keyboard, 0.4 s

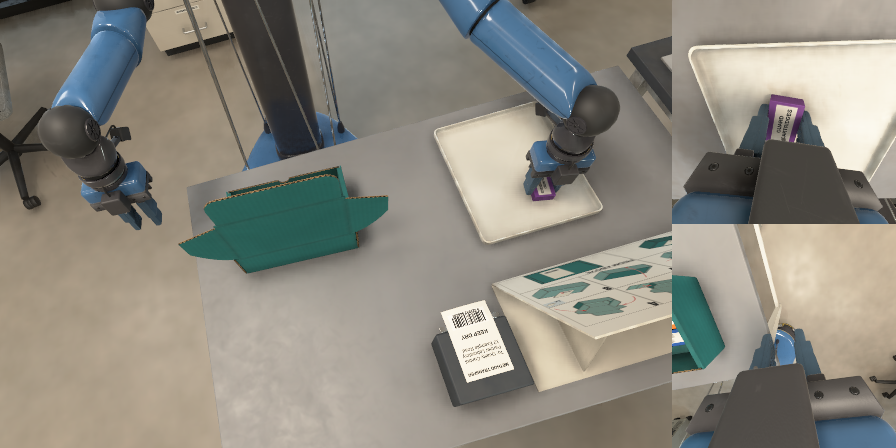R -420 693 352, 3 99 -14, -98 0 -21, 28. L 331 786 435, 0 100 0, -100 0 -5, 39. Base. Camera 805, -9 90 42, 100 10 0

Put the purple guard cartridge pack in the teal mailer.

L> a30 r41 x6
